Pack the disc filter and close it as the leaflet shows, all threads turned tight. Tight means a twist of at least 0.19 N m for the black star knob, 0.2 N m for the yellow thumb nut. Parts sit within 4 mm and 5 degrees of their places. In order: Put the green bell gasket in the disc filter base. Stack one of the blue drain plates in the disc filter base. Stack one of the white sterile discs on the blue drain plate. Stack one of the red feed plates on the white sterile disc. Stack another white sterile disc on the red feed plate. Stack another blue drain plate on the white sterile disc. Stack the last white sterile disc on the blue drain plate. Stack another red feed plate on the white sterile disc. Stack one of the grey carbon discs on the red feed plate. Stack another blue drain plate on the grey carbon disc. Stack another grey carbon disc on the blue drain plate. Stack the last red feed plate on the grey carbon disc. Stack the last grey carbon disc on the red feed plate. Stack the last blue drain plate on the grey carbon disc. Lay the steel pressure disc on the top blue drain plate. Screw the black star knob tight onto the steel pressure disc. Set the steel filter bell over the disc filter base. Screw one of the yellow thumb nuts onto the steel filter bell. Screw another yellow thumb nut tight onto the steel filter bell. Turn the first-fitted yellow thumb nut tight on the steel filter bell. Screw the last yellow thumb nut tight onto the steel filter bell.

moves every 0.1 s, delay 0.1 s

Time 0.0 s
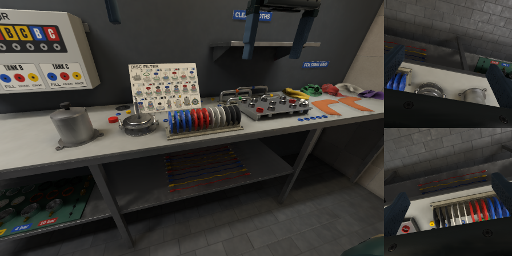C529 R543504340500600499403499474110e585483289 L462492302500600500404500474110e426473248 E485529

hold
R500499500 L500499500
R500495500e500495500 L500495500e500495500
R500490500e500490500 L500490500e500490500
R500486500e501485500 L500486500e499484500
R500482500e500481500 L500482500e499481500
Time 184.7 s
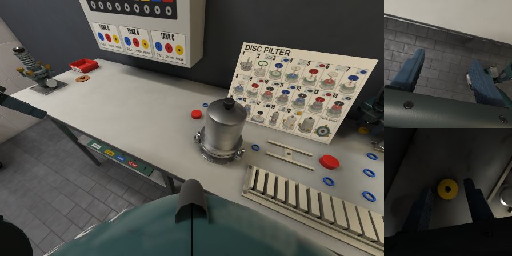C547 R676608355538592510527500404042e623550281 L401558321517591538591500459060e366540238 E500547

R501507500500500500460
R500503500500500500466
hold
hold
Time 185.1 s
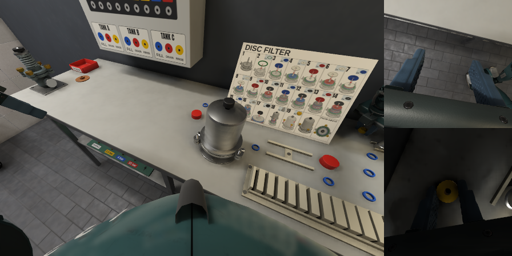C547 R676610355538592510527500404026e622552283 L401558321517591538591500459060e366540238 E500547

hold
R499491500
R498480499
R492469494500497500500
R483464487500494500500
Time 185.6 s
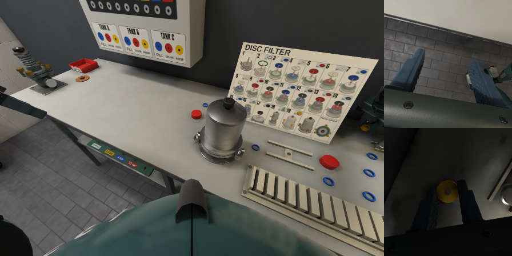C547 R675605355538592510527500404026e623550281 L401558321517591538591500459060e366540238 E500547

R473467479500491500500
R466474473500489501500
R459477470500486501500
R455477468500485501500
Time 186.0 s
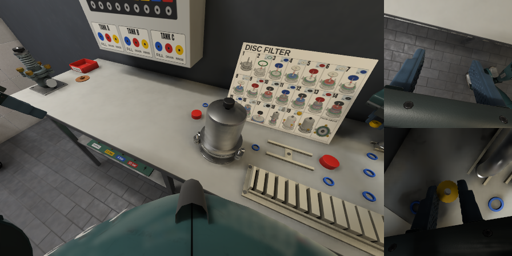C547 R665593347537592515538500408026e631545265 L401558321517591538591500459060e366540238 E500547

R452479471499484501500
R450481476499483501500
R447484483499482501500
R445487489500482501500
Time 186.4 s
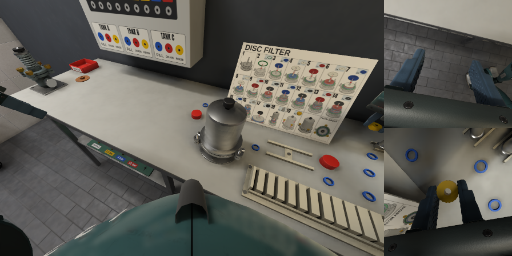C547 R643583334531592524561500421026e635539247 L401558321517591538591500459060e366540238 E500547

R443490496500481500500
R441492502500480500500
R441495509499480501500
R442498513499481501500
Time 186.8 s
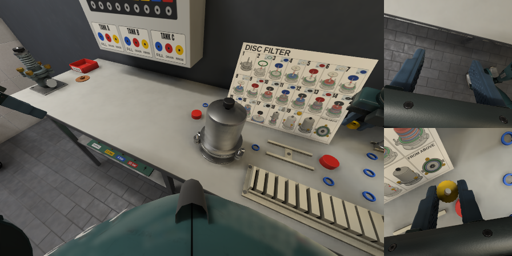C547 R619579332524592532581500441026e636538245 L401558321517591538591500459060e366540238 E500547

R453499513500485501500
R468500509500490500500
R484500504500494500500
R494500502
